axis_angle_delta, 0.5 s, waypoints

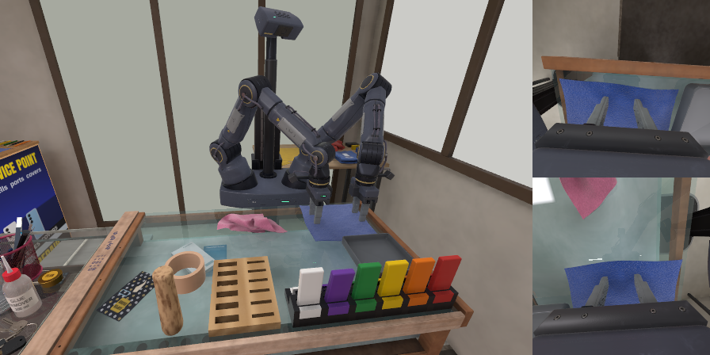R 407 126 945, 0 0 -100, -100 -4 0, 46. L 402 286 946, 0 0 -100, 100 3 0, 45. Base. Camera 1122 -107 1405, -91 8 -40, 8 100 2

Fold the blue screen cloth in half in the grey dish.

right position: 0.1 0.0 -1.2; rotation: 0.42 0.01 -0.91 0.1
left position: 0.0 0.0 -1.3
base: 0.0 0.0 0.0
